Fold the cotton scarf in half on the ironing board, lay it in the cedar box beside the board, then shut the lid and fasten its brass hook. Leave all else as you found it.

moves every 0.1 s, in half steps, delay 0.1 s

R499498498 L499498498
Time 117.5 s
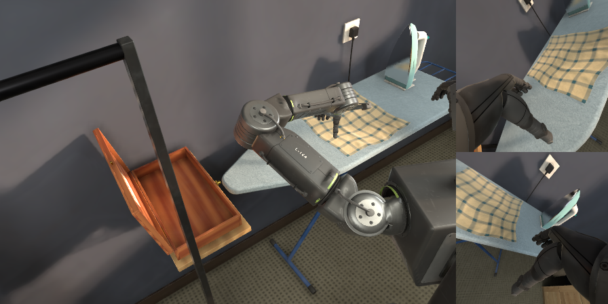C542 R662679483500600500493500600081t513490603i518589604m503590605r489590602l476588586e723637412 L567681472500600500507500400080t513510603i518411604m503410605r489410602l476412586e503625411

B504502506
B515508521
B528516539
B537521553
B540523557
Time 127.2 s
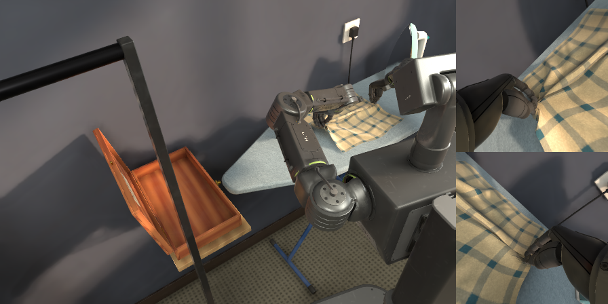C542 R631709542500600500454500589000t514536604i518546606m503541605r489542602l477543592e686649463 L574709513500600500546500411000t514456600i517449604m504466603r489459602l477457592e526644446

Ri500498499
hold
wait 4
Rt499497500i500502500m500505501r500505501l499505501
Rt499487501i500510500m500515502r500514501l499511501
Rt499480500i500514500m500518500r500517500l499517500
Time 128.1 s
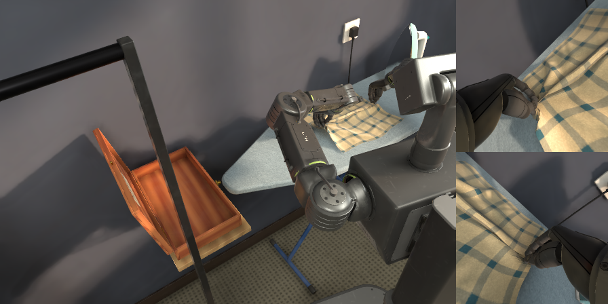C542 R631709542500600500454500589000t513537604i518548606m503544606r489545602l476546592e686649463 L574709513500600499546500411000t514456600i518449604m504466603r489459602l477458592e526644446

Rt500482500i500513500m500512499l501516499
Rm500509499r500509499
Rr500505500
Rt500498500
hold
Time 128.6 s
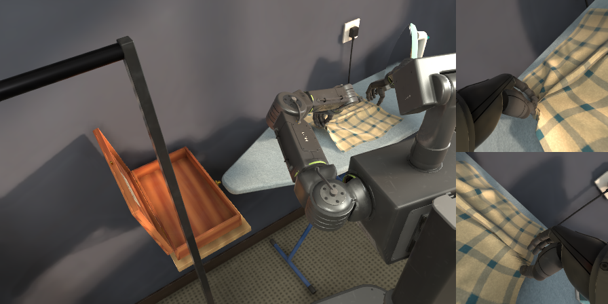C542 R631709542500600500454500589032t513517605i518562606m503562605r489562602l477564592e686649463 L574709513500600499546500411000t514456600i518449604m504466603r489459602l477458592e526644446

hold
R497498499
hold
R496500500
hold
R496500502
hold
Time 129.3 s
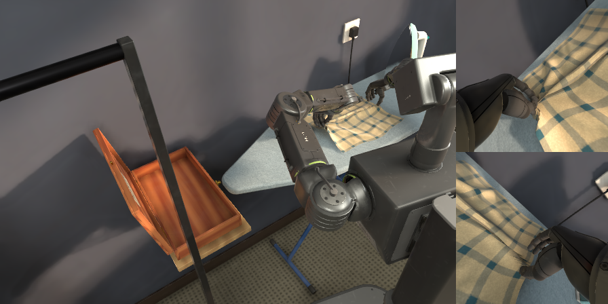C542 R630709542500600500454500589033t513516605i518562606m503562605r489563602l477564592e685649463 L574709513500600499546500411000t514456600i518449604m504466603r489459602l477458592e526644446

R496498502
hold
R496500502
R496502502
R496508502
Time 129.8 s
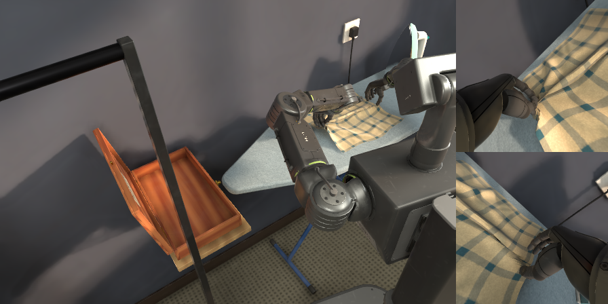C542 R630710543500600500454500589033t513516605i518562606m503562605r489563602l477564592e684649463 L574709513500600500546500411000t514456600i518449604m504466603r489459602l477458592e526644446

R497520499
R498532496
R498534496
R498528496
hold
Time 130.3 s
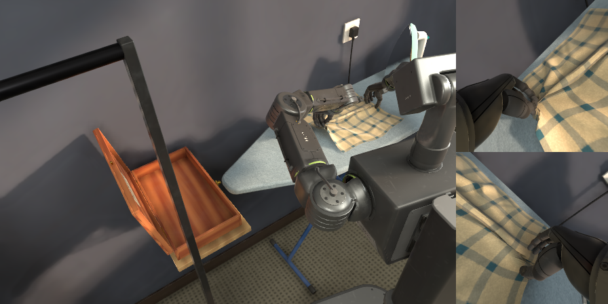C542 R630714544500600500454500589033t513516605i518562606m503562605r489563602l477564592e683651464 L574709513500600499546500411000t514456600i518449604m504466603r489459602l477458592e526644446

R499506498
hold
hold
hold
R499502498t500506500i500495500m500495500r500495500l500494500
R499504498
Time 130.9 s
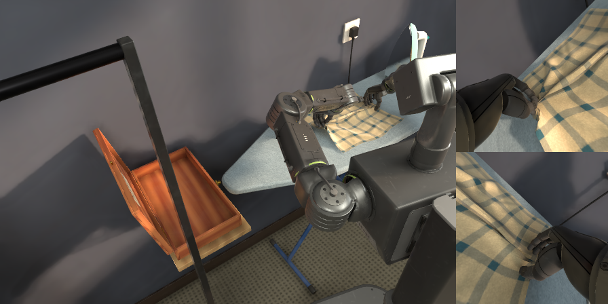C542 R629716544500600500454500589033t513516605i518562605m503562605r489563602l477564592e683652465 L574709513500600500546500411000t514456600i518449604m504466603r489459602l477458592e526644446

Rt500506500i500494500m500495500r500495500
Rt500506500i500494500m500495500r500495500l500495500
Rt500507500i500494500m500495500r500495500l500495500
Ri500493500m500495500r500495500l500495500
Rt500503499i500493500m500494500r500495500l500495500
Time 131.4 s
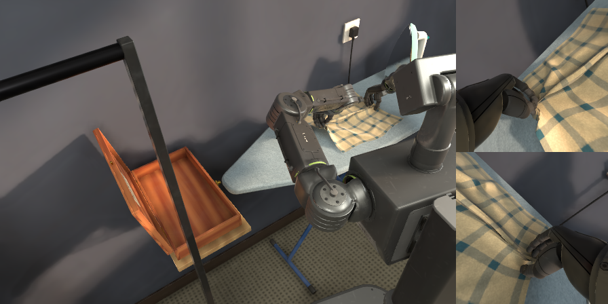C542 R629716544500600500454500589024t512519605i518555606m503555606r489555602l477556592e683652465 L574709512500600500546500411000t514456600i518449604m504466603r489459602l477458592e526644446

R499506498i500493500m500494500r500495500l500495500
Ri499492499m500494500r500494500l500495500
Ri499492499m500494500r500494500l500495500
Ri500497499m500494500r500494500l500495500
Rm500494499r500494500l500495500
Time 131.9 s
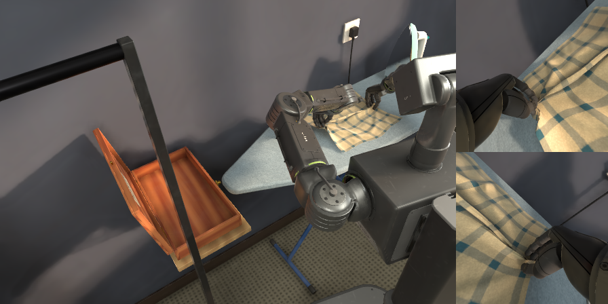C542 R629716544500600501454499589013t513522604i518548606m503547606r489547602l477548592e683652465 L573709513500600499546500411000t514456600i518449604m504466603r489459602l477458592e526644446

Rm500494499r500494500l500495500
Rt500503500i500498500m500499500r500495500l501494500
Rt500508499i499495499m500499499
Rt501513497i499492497m500497498
Rt501515496i499490497m501496498
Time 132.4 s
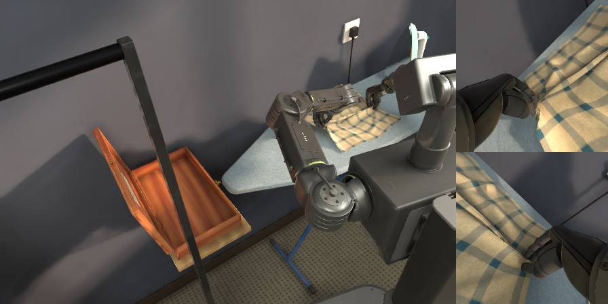C542 R629716544500600501454499589007t513524604i518545606m503542605r489539603l477540592e683652465 L574709513500600500546500411000t514456600i518449604m504466603r489459602l477458592e526644446

Rm501495498
hold
Rt501513496i500493497m500494498
Ri500493497
hold
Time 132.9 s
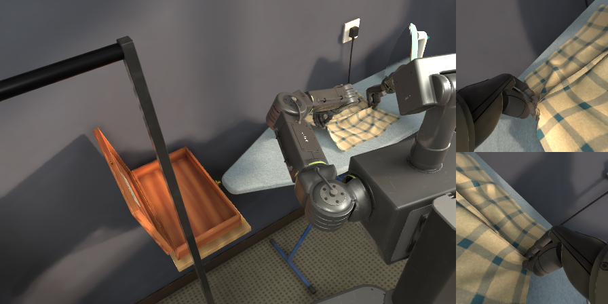C542 R629716544500600500454500589001t513527604i518541605m503541605r489538602l477539592e683652465 L574709513500600500546500411000t514456600i518449604m504466603r489459602l477458592e526644446

R500496496
R500488496
R501474497
R501460497t501513496m501495498
R500458496i499493497
R498466496
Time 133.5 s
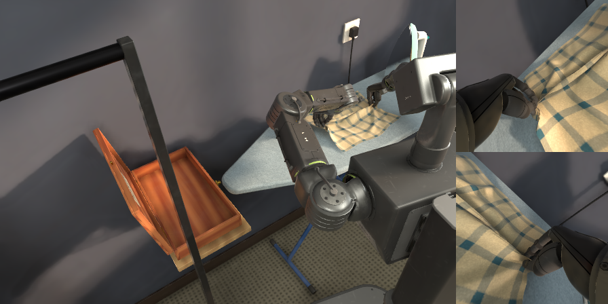C542 R630713544500600500454500589000t513528604i518541605m503540605r489538602l477539592e684651464 L574709513500600499546500411000t514456600i518449604m504466603r489459602l477458592e526644446

R498480496
hold
hold
hold
Lt500498499i500504498m500498500r500499500l500498500
Lt499509503i500498500m499488502r500492501l499491501
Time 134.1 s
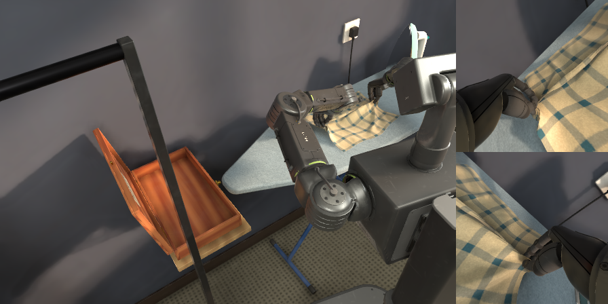C542 R630709544500600500454500589000t513528604i519541605m504540606r489538602l477539592e684650464 L574709513500600499546500411000t514456600i518449604m504466603r489459602l477458592e526644446

Lt499523505i500491501m499479503r500483501l499482501
Lt499526504i500489501m499477503r500480501l501480500
Lm500482501r500487499
Lm501490499r500493499
hold
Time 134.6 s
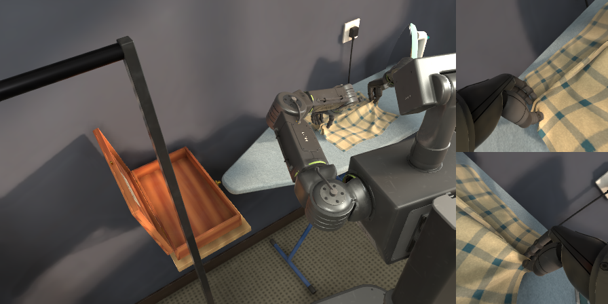C542 R630709544500600500454500589000t513528604i519541605m504540606r489538602l477539592e684650464 L574709513500600499546500411029t513481604i518439605m503441606r489439603l477436592e526644446

hold
Lm500499500
hold
L497500499
hold
L496500500
L496500500
